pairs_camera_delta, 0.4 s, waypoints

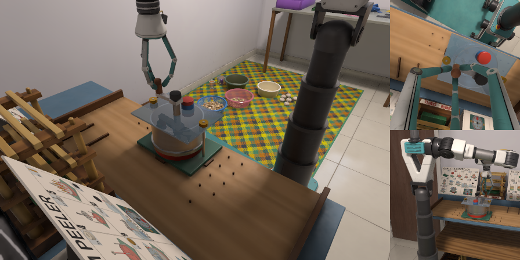R -117 -144 755, 1 80 60, 65 45 -61, 20, tips 0 -15 199, 16 10 200, -13 8 199. Base. Camera 567, -2 -80 -60

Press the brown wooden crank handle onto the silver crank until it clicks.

position x=-1 y=-20 z=-15 grip=+17 thumb thumb_x=+0 thumb_y=-10 thumb_z=+1 index index_x=+5 index_y=+3 index_z=+0 middle middle_x=-8 middle_y=+4 middle_z=+0 | base forward=+0 left=+0 turn_left=+0.0
